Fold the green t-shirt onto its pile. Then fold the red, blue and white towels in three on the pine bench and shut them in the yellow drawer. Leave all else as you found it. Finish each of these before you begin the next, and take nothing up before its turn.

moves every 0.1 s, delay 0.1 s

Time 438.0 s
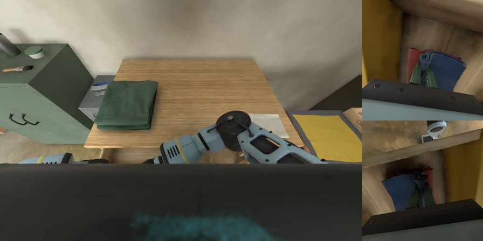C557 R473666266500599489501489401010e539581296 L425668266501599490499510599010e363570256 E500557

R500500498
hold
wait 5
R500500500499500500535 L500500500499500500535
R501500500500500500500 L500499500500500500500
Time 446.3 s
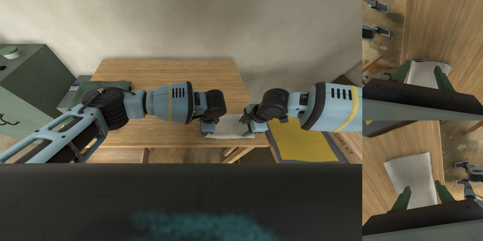C557 R572626324500599514501514401062e628543275 L524628324500599514499486599062e446565305 E500557

B500479500
B500484500
B500489500
B500495500
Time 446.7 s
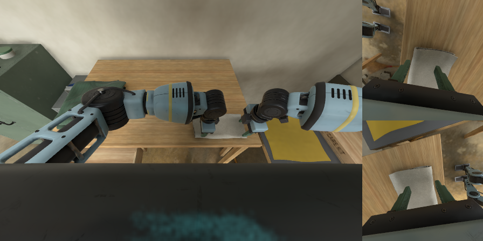C557 R572626324500599514501514401062e629543275 L524628324500599514499486599062e447565305 E500557

hold
hold
hold
hold
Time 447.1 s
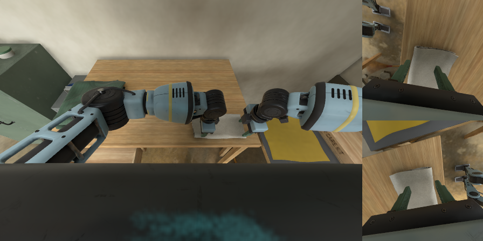C557 R572626324500599514501514401062e630543275 L524628324500599514499486599062e448565305 E500557

R501501500 L501501500
R500505500 L500505500
R499510499501500500500 L499510500
R498515499 L498514500501500500500
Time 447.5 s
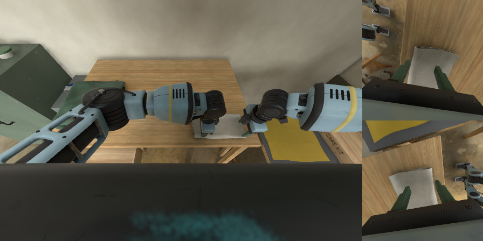C557 R572628324500599514501514401062e629544275 L524630324500599514499486599062e448566305 E500557

R498518499501500500500 L499517500
R498519499 L499518499501500500500
R499519499501500500500 L499518499501500500500
R500516500502500500500 L499515500
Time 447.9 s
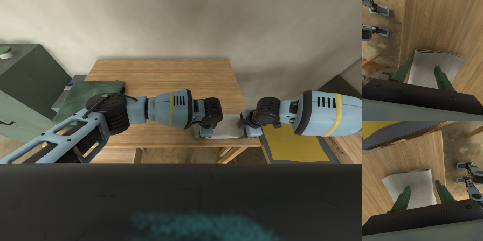C557 R571635324500599515501515401062e628547276 L524637323500599515499485599062e448569304 E500557

R499512499 L499512499501500500500
R499506500 L499507500
hold
R500500500 L500500500
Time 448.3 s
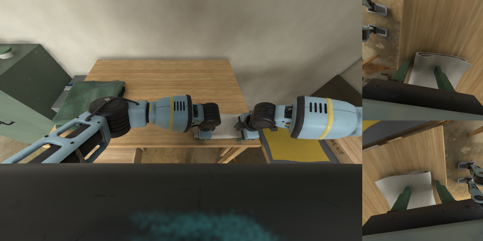C557 R571640324500599517501516401062e627550277 L523641323500599517499483599062e448572303 E500557

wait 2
R500501500 L500501500
R500502501 L500502501
R500503501 L500503501
L500503500
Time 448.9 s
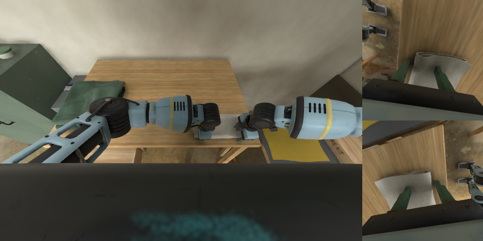C557 R571640324500599517501517401062e627550277 L523642324500599517499483599062e448572303 E500557

R500502500 L500503500
R500502500500500501493 L500503500500500500493
R500502502 L500503502
R500501504500500500488 L500503504500500500488
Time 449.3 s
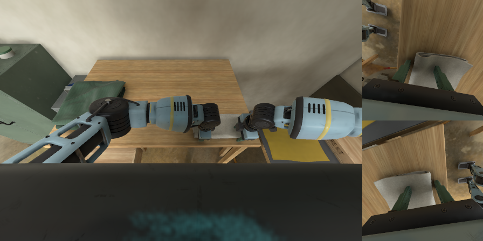C557 R571641324500599517501517401056e627550277 L524642324500599517499484599055e448572303 E500557

R500501504 L500502505
R501501504500500500490 L500501504500500500490
R501501504500500500490 L500501504500500500490
R500501503500500500493 L500501503500500500494
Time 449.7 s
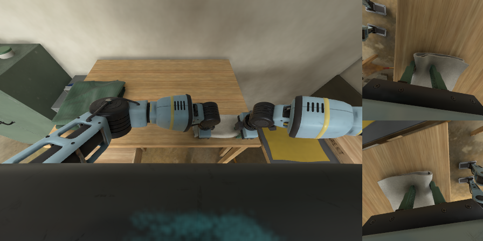C557 R571641325500599517501517401038e627551278 L524642325500599517500483599038e449572303 E500557

R500501504 L499501504
R500501504499500500493 L499502504500500500492
R501501504 L499502505
R500502503500500500492 L500502504499499500493
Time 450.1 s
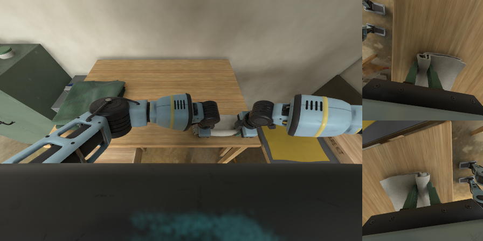C557 R571641327500599517501517401025e626551278 L524642327501599517500483599024e449572303 E500557

R500501504 L499501504
R500502504500500500491 L499502503500500500490
R501502504499500500491 L499502504500500500490
R501503501499500500494 L499503503499500501493
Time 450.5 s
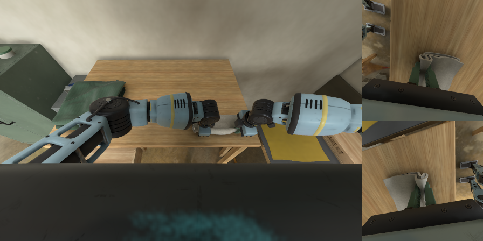C557 R571640328500599517501517401012e626550279 L524642328501599517499483599015e449572303 E500557

R500503501500500499494 L499503502499500501493
R501503500500500499495 L499503502500500500493
R501503500499500500495 L499502502
R501503500
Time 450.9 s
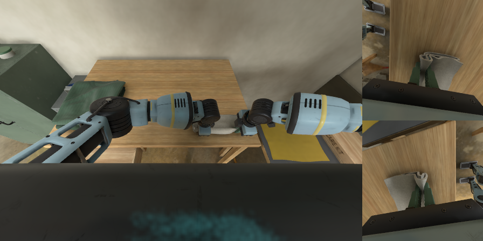C557 R571640329500599517501517401009e626550279 L524641328501599517499483599013e449572303 E500557

L499503501
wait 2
R501500500 L499501502
R501497500 L499498502
R501492501 L499492502499500501500
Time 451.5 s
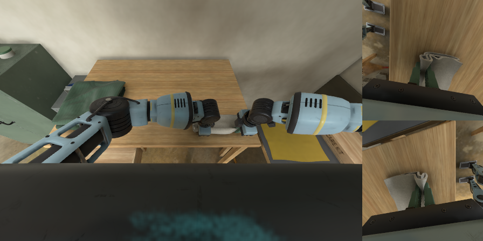C557 R571640329500599516501516401009e626550279 L524641328501599517499483599013e449572303 E500557

R500486502500501499500 L499487503
R500479503 L499480503
R500474503499501499500 L499475503499500501500
R499470504 L499470504
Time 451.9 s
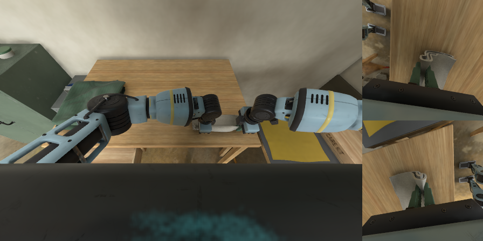C557 R571634329501599516500516401009e627548278 L524636329500599516499484599012e449569304 E500557

R499468505499500500500 L499468505498500500500
R497469505498500500500 L497468505
R494471503e498485503 L494471502498501500500
R488474498498500500500 L488474497
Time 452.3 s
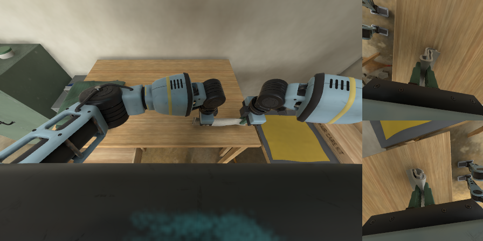C557 R570620331501599515500515401009e627543278 L523622331500599514499486599012e447563306 E500557

R481476493498500500500 L482476493498500500500
R475480489498500500500 L475480489e474489505
R471484488498500500500 L471484487497500501500
R470491487497500500500 L470490486497500501500
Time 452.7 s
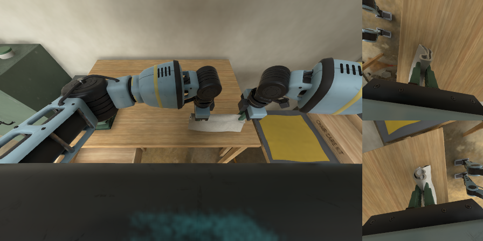C557 R563610328501599512500512401009e625538281 L516612329500599512499488599012e439558308 E500557

R471495488 L471495487497500500500
R472498488498500500500e482496517 L471498488497500500500
R473499488498500500500 L473499488
R476499490498500500500 L476499490498500501500
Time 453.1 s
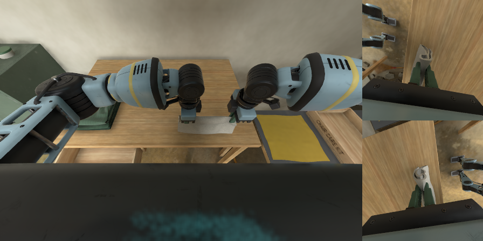C557 R550607323501600509500509400009e618537287 L503609323500600509499491600012e426557308 E500557

R481500492498500500500 L481500492
R487500494 L487500495
R492500496 L492500496499500500500
hold
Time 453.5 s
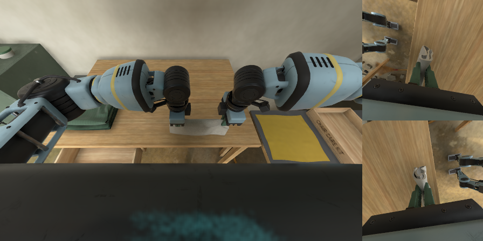C557 R542607320501600507501507400009e613536292 L495608320500600507499493600012e418558307 E500557

hold
hold
hold
hold
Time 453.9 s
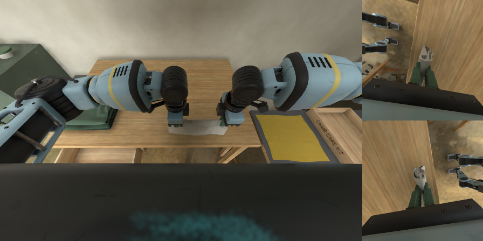C557 R541607319501600507501507400009e612536293 L494608319500600507499493600012e417558306 E500557

hold
hold
hold
R500500500499500500500
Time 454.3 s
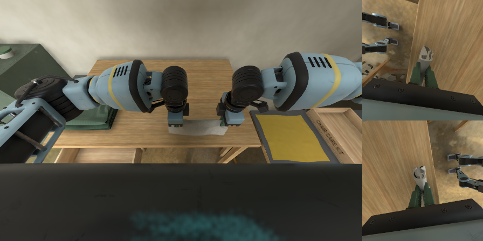C557 R541607319501600507501507400009e612536293 L494608319500600507499493600012e417558306 E500557

hold
hold
hold
hold
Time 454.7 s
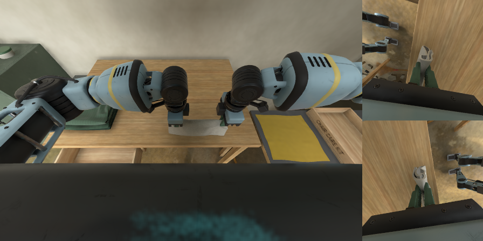C557 R541607319501600507501507400009e612536293 L494608319500600507499493600012e417558306 E500557

hold
B500502500
B500506500
B500511500
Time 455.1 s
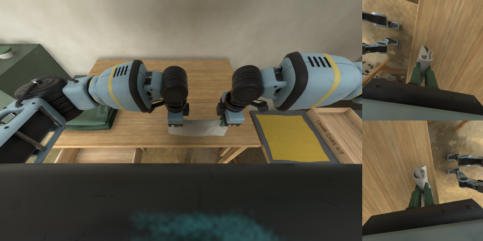C557 R541607319501600507501507400009e612536293 L494608319500600507499493600012e417558306 E500557

L498500500 B499516500
B499521500
B499525500
B500529500
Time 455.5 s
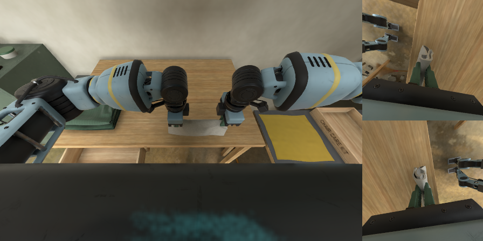C557 R541607319501600507501507400009e612536293 L494608319500600507499493600012e417558306 E500557

B499532500
B499535500
B499536500
B499537500
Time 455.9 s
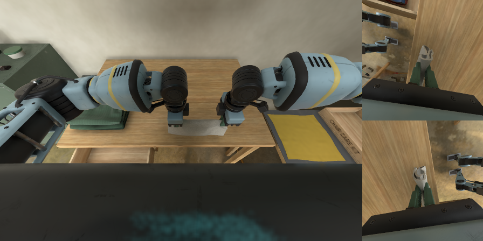C557 R541607319501600507501507400009e612536293 L494608319500600507499493600012e417558306 E500557

B499537500
B499536500
B499534501
B499532501
